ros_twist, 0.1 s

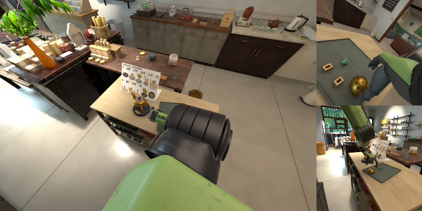R 229 -438 88, -2 -5 -100, -71 -71 5, 83, tips 15 -2 124, 24 96 126, 7 96 125, -10 40 66. Base. Head -58 54. Camera 89 -63 866, 31 -50 -81, -85 -53 0

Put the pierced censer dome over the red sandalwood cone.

twist: {linear: {x: -0.003, y: -0.002, z: -0.006}, angular: {x: 0.00, y: 0.00, z: 0.00}}
gripper: {position: 0.084}
thumb: {thumb_x: 0.000, thumb_y: 0.000, thumb_z: 0.000}
index: {index_x: 0.000, index_y: 0.000, index_z: 0.000}
middle: {middle_x: 0.000, middle_y: 0.000, middle_z: 0.000}
ring: {ring_x: 0.000, ring_y: 0.000, ring_z: 0.000}
cmd_vel: {linear: {x: 0.000, y: 0.000}, angular: {z: 0.00}}
head: {pan: 0.00, tilt: 0.00}
